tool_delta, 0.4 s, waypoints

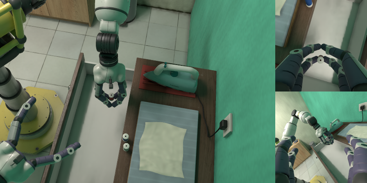R -255 1011 359, 56 20 80, 69 42 -59, 202, tips 29 -117 235, 29 116 235, -29 116 235, -29 -116 235. L -44 1279 607, 5 94 -34, -99 1 -11, 0, tips 29 10 234, 29 -12 234, -29 -21 235, -29 18 235. Camera 1463, 6 89 46, 100 -7 0

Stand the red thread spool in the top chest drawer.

R500500500500500500500 L466544580499500500500t500498499i500503499m500505498r500495498
